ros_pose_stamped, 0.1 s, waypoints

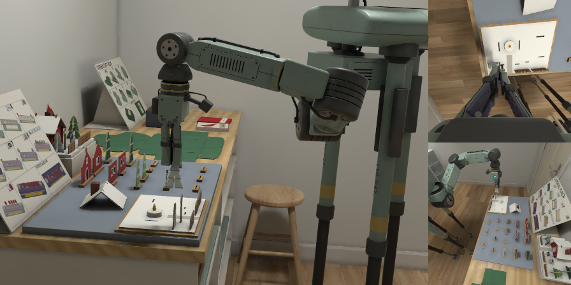R 651 131 181, 0 -1 -100, -45 -89 0, 3. Base. Camera 958 1400 516, -30 -93 -22, -96 29 5
pose: {position: {x: 0.6514, y: 0.1311, z: 0.1806}, orientation: {x: 0.973, y: -0.232, z: 0.003, w: 0.003}}
gripper: {position: 0.0025}
base: {forward: 0.0000, left: 0.0000, turn_left: 0.000}

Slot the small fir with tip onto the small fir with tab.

pose: {position: {x: 0.6564, y: 0.1609, z: 0.1586}, orientation: {x: 0.981, y: -0.194, z: 0.003, w: 0.003}}
gripper: {position: 0.0000}
base: {forward: 0.0003, left: 0.0000, turn_left: 0.000}
